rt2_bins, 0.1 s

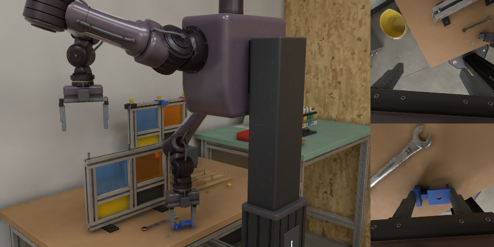R 251 6 738, -1 0 -100, -52 -85 1, 63. L 362 306 1116, 0 0 -100, -50 -87 0, 110. Base. Camera -680 927 1344, 69 -70 -19, -71 -70 -1

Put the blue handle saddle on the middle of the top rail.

0 128 128 131 128 128 132 133 128 128 128 128 128 128 0 128 128 128
